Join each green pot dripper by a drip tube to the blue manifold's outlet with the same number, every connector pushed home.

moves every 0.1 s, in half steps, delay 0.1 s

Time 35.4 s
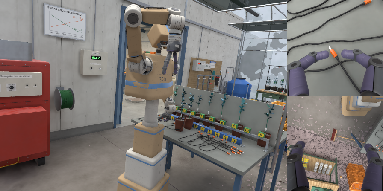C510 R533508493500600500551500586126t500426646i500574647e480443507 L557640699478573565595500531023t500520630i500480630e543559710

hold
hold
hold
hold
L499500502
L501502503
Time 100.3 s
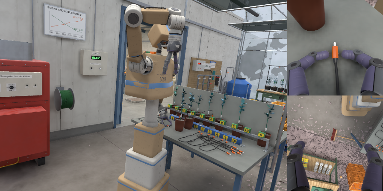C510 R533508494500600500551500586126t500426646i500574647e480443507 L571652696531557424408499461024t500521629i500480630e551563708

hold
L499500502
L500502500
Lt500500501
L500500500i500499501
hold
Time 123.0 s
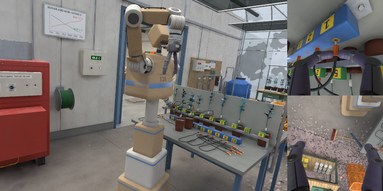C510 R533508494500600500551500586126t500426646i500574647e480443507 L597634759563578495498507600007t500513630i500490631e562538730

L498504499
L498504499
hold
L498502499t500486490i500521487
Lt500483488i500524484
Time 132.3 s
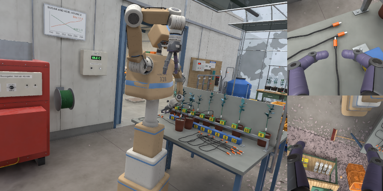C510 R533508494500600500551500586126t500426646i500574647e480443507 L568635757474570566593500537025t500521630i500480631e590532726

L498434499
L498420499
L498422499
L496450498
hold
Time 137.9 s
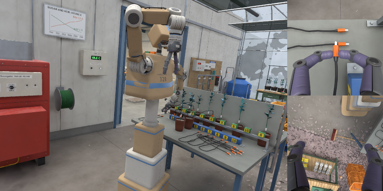C510 R533508494500600500551500586126t500426646i500574647e480443507 L567634768463585538570499571007t500513630i500490630e594522728

L547450499472448464500t500478483i500532472
L548450502476446461500
L548452502479446460500
L547458503483446460500i500532471
L548462506487446457500
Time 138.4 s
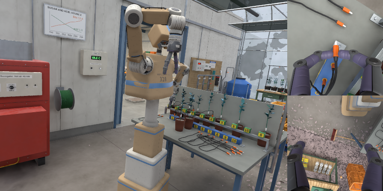C510 R533508494500600500551500586126t500426646i500574647e480443507 L581622767486599505528499596007t500513630i500490631e598509728

L546466510490448454500
L548468515495448452500
L545472522501450450500
L546472529506452448500
L543476537510454448500
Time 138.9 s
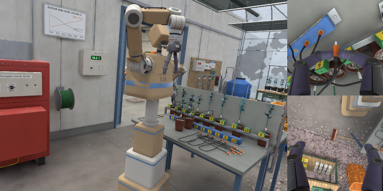C510 R533508494500600500551500586126t500426646i500574647e480443507 L595614772527596504480501598007t500513630i500490631e592512731

L541482540515458447500
L537488541518464455500
L527494532516474465500
L514496517509486480500
hold
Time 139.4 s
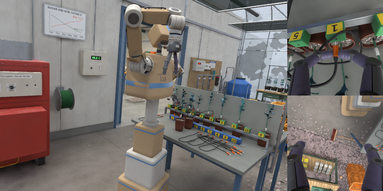C510 R533508494500600500551500586126t500426646i500574647e480443507 L606611782556578528452503587007t500513630i500490631e587516732

L498496499t500481485i500529476
L496496498501500498500t500484488i500525481
Lt500487491i500520486
L498498499t500490493i500517489
hold
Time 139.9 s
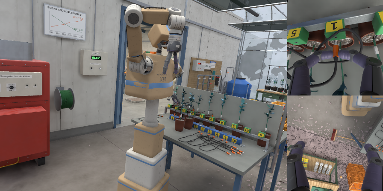C510 R533508494500600500551500586126t500426646i500574647e480443507 L606611783557577529451503587007t500513630i500490631e586517732

L500504500
L500508500
L500508500
L498506499
L499504497t500488493i500518488
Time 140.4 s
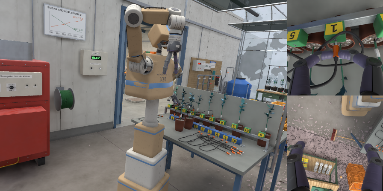C510 R533508494500600500551500586126t500426646i500574647e480443507 L606613783557577529451503587007t500514630i500490631e585518732

L499504497
L498504499
L496504498
Lt500487492i500520487
L498500499497500501500t500485490i500523484
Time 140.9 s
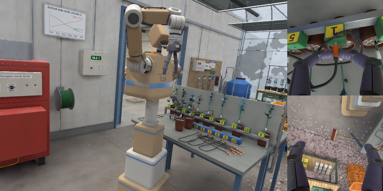C510 R533508494500600500551500586126t500426646i500574647e480443507 L606614783557577529451503587007t500513630i500490631e584519733

Lt500482488i500526480
L498500499500500500500t500480486i500529477
Lt500478484i500531474
Lt500477482i500533470
L498502499
L498510499
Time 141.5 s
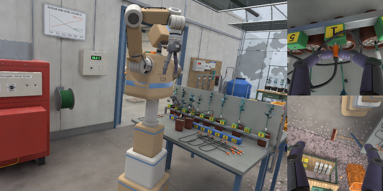C510 R533508494500600500551500586126t500426646i500574647e480443507 L606614783557577529451503587007t500513630i500490631e584519733

L498518499t500477482
L499526502
L497534501
L499532502
L501526503
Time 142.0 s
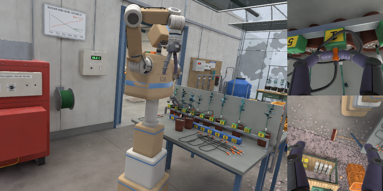C510 R533508493500600500551500586126t500426646i500574647e480443507 L606618783557577529452503587007t500513630i500489631e582523733

L501520503
hold
hold
hold
L499506502i500534471
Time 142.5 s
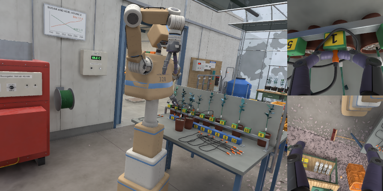C510 R532508493500600500552500586126t500426646i500574647e480443507 L606619783557577529452503587007t500513629i500489630e581524733

L496492498t500484489i500526481
L489484495t500497496i500508493
L480476491t500507500i500492499
L466464483t500508500i500490499
L452458476499502502500t500509501i500488500
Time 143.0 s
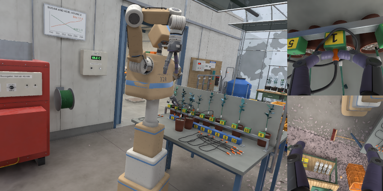C510 R534508495500600500551500586126t500426646i500574647e480443507 L605617782557577528451504587008t500513629i500489630e583521733

L440458467493514515500t500504501i500494501
L439462460487530529500t500501500
L445480460484542541500i500501500
L456498465485552548500t500499500i500501500
L458508470490558546500
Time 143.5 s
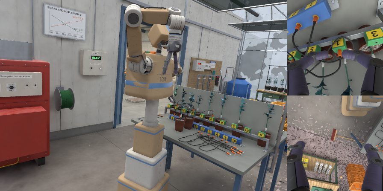C510 R533508494500600500551500586126t500426646i500574647e480443507 L590609773544589513468502595025t500521630i500479630e586514733

L452510474496562544500
L446510478501566538500
L441508480505568533500
L443508485509568528500
L448508488511568525500
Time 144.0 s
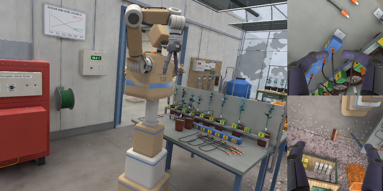C510 R533508494500600500551500586126t500426646i500574647e480443507 L576612766510599496525502597024t500520630i500480630e591511731

L454510490514570524500
L459510493517572521500
L466512493519572517500
L468514492519572515500
L475518493523570512500
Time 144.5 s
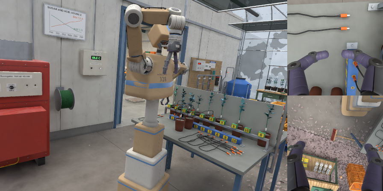C510 R533508494500600500551500586126t500426646i500574647e480443507 L564616764491599510579501562024t500520630i500480630e597507729

L479522493526570510500
L485528495532568508500
L489534500538566504500
L496544505545560498500
L501552507549552493500e438594507
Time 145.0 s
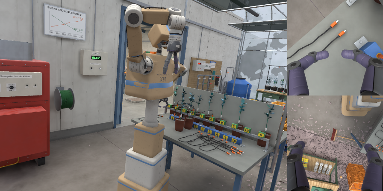C510 R533508494500600500551500586126t500426646i500574647e480443507 L560623764499591541600500502024t500520630i500480630e593513730

L504550506545540492500e436600496
L507546503537530490500
L503524503523516493500
hold
hold
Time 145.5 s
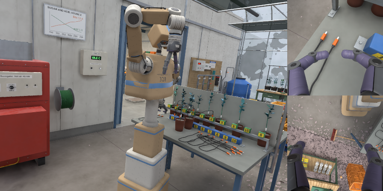C510 R533508494500600500551500586126t500426646i500574647e480443507 L561635766522572566595500469024t500520630i500480630e579534729

hold
L503512512505500498500t500502500i500499500
L507526527511500496500
L510534535516500494500
L512542536516500494500i500499500
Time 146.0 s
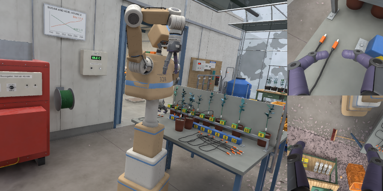C510 R533508494500600500551500586126t500426646i500574647e480443507 L563637769523568569595500468026t500522630i500479630e576537729

L511542534516500494500
L509538528513500495500
L505534518508500497500
L503532508
L499524502
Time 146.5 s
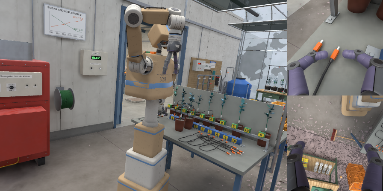C510 R533508494500600500551500586126t500426646i500574647e480443507 L566649778527558577595500468027t500522630i500479631e567550722

L500516500
L500506500
hold
L498500499498500499500
hold
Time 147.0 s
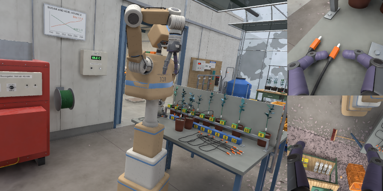C510 R533508494500600500551500586126t500426646i500574647e480443507 L566653778527557577595500468027t500522630i500479630e564555718

hold
Lt500495500i500504500
hold
Li500505500
Lt500497500i500504500
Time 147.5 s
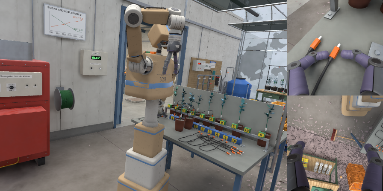C510 R533508494500600500551500586126t500426646i500574647e480443507 L566653778527558577595499468021t500518630i500481630e564554718

Li500504500
Lt500498500i500504500
Lt500497500i500504500
Lt500497500i500504500
Lt500498499i500505498
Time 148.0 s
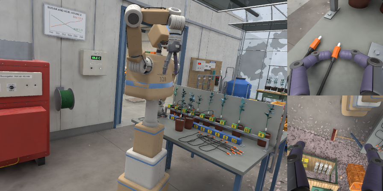C510 R533508494500600500551500586126t500426646i500574647e480443507 L566653778527558577595499468013t500516630i500486630e564555718

Lt500489493i500518489
Lt500482487i500527478
Lt500480485i500528477
L498498499t500478484i500529477
L497492501
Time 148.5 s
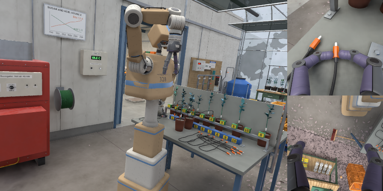C510 R533508494500600500551500586126t500426646i500574647e480443507 L566653778527558577595499468008t500514629i500489628e564555718

L499482502t500478483i500530476
L501470507t500479484i500529477
L502466510t500482487i500525482
L502476505t500485490i500521487
L499490502t500489492i500516491
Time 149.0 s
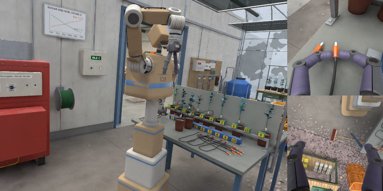C510 R533508494500600500551500586126t500426646i500574647e480443507 L566647780527558577595499468007t500513630i500489629e567550722

L498496499t500489493i500515492
Li500515491
L498492499500498500500
L498466499492496503500
L499434497480492506500
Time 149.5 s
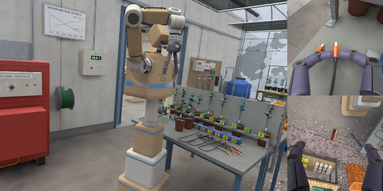C510 R533508494500600500551500586126t500426646i500574647e480443507 L566645780526559577595499469007t500513630i500489630e568548723

L499404493463482510500t500488491i500517490
L498384484449474512500t500486489i500520487
L506386468440466512500t500484487i500523484
L512404453439458510500t500482486i500525481
L527428440440454506500t500480484i500528478
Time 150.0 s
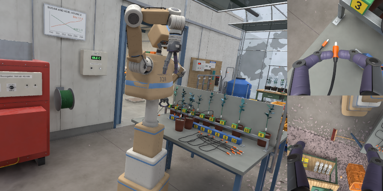C510 R533508494500600500551500586126t500426646i500574647e480443507 L566621774506587549600499491007t500513630i500489630e591515731

L544448432441452500500t500478482i500530475
L563466427443454496500
L582476425444456493500t500476481i500532474
L593482425450460489500
L595486429454464486500
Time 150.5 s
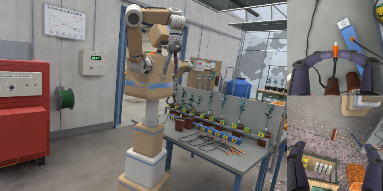C510 R533508494500600500551500586126t500426646i500574647e480443507 L583611754498600500595502532007t500512630i500489630e604500724

L600488429457464483500
L598492432462464483500
L598506437461460478500
L593526445461456474500
L573562460465452471500
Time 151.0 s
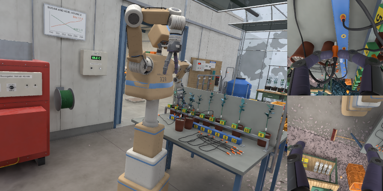C510 R533508494500600500551500586126t500426646i500574647e480443507 L611611735521592467578505562007t500512631i500489630e602501725

L546590475469450471500
L524592485478458475500
L508572493488474482500i500534471
L500542496496486489500
hold
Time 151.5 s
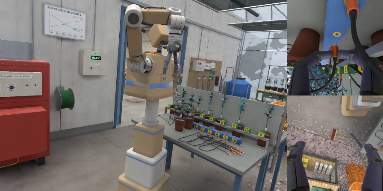C510 R533508494500600500551500586126t500426646i500574647e480443507 L621631730550577460554508584007t500512631i500489630e585530729

L498500499t500477482i500533473
Lt500480485i500529478
Lt500483488i500525483
L497498501t500487491i500520488
Li500519488
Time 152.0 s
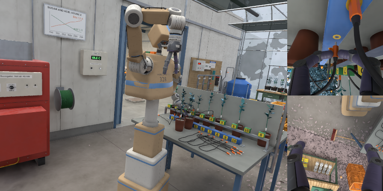C510 R533508494500600500551500586126t500426646i500574647e480443507 L622632730552576461553507584007t500513631i500489631e583532729

hold
hold
L499502497503500503500
L501508498506500507500
L501506498504500506500
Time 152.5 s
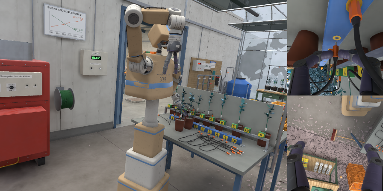C510 R533508494500600500551500586126t500426646i500574647e480443507 L622633730550578462553507584007t500513631i500489631e584532729

L499504497
L496504498
L498504499
L498504499
L498504499
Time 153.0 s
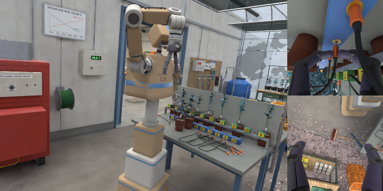C510 R533508494500600500551500586126t500426646i500574647e480443507 L622635730549579463553507585007t500513631i500489631e585532728

hold
Lt500484489i500522485
Lt500482487i500525482
Lt500480485i500528479
Lt500478483i500530475
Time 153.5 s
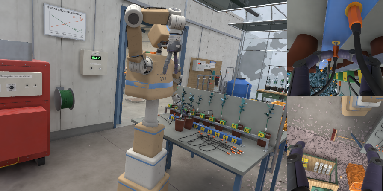C510 R533508494500600500551500586126t500426646i500574647e480443507 L622636730549579463553507585007t500513631i500489631e584533728

Lt500476481i500532472
Lt500476480i500534470
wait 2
L497506497
L497518497
L495528496
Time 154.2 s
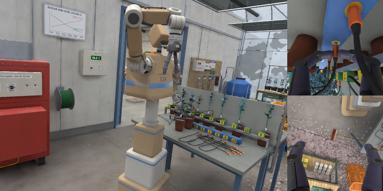C510 R533508494500600500551500586126t500426646i500574647e480443507 L622636730549579463553506584007t500513631i500489631e584534728

L495532496
L494530495
L494528495
L496522494499500502500
hold
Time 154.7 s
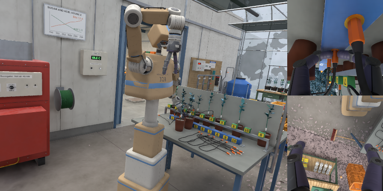C510 R533508494500600500551500586126t500426646i500574647e480443507 L622640730549579463554506584007t500512630i500488631e580540726

hold
hold
L497508497t500484489i500526482
L496496498t500496498i500508497
L498494499t500502500i500499500
